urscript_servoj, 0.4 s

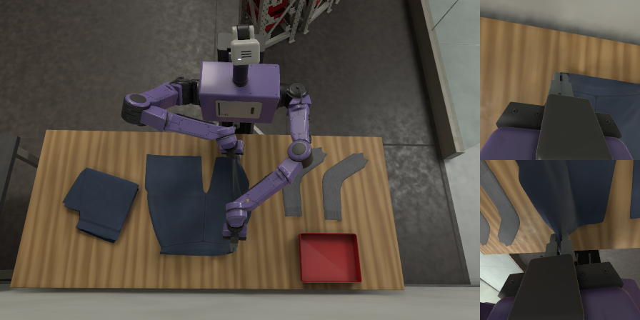R joints 136 30 69 129 -37 -67 108, 317 2 975, 2 25 -97, -7 -97 -25, 10. L joints 101 6 70 62 -84 -69 82, 704 1 909, 59 -2 -81, -2 -100 0, 3. Torso joints 669. Base. Camera 788 -20 2274, -33 3 -94, -3 100 4
servoj([2.3744, 0.5317, 1.2068, 2.2489, -0.6410, -1.1717, 1.8825]) # right
rq_move(227) # right
servoj([1.7649, 0.1025, 1.2261, 1.0799, -1.4692, -1.2097, 1.4326]) # left
rq_move(246) # left
set_torso([0.669])
set_base([0.000, 0.000, 0.0000])

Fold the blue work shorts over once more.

servoj([2.4231, 0.7600, 1.1846, 2.3198, -0.5747, -1.2585, 1.7865]) # right
rq_move(238) # right
servoj([1.7725, 0.0922, 1.2328, 1.0771, -1.4569, -1.2132, 1.4174]) # left
rq_move(255) # left
